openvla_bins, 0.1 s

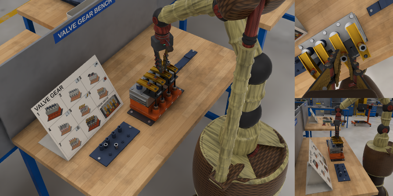R 70 -151 1829, 2 69 73, 90 -33 29, 16. Base. Camera 1451, -2 -69 -72

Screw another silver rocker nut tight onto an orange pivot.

128 128 128 129 157 159 16 128 128 128
